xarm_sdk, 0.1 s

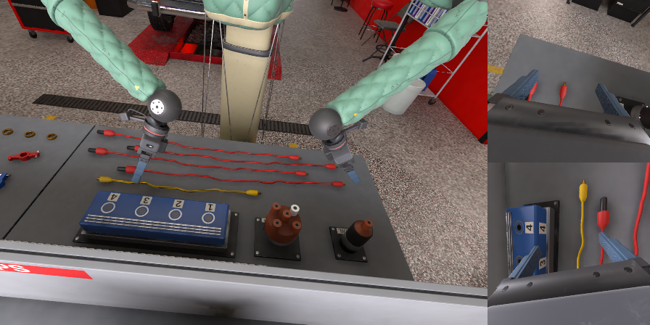R 828 -64 85, 45 -29 -85, -84 -45 -30, 110. L 595 559 107, -19 64 -74, 96 28 0, 110. Base. Camera 1222 322 642, -68 -13 -72, -28 96 10
right.set_servo_cartesian([827.9, -64.3, 85.5, -160.6, -26.4, -70.7])
right.set_gripper_position(850)
left.set_servo_cartesian([595.3, 559.4, 107.5, -179.8, -41.9, 105.9])
left.set_gripper_position(850)
base.move(0.0, 0.0, 0.0)

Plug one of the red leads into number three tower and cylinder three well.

right.set_servo_cartesian([815.1, -88.9, 88.5, -168.4, -32.1, -73.2])
left.set_servo_cartesian([595.5, 559.3, 108.0, -179.8, -41.9, 105.9])
base.move(-0.1, 0.1, 0.0)
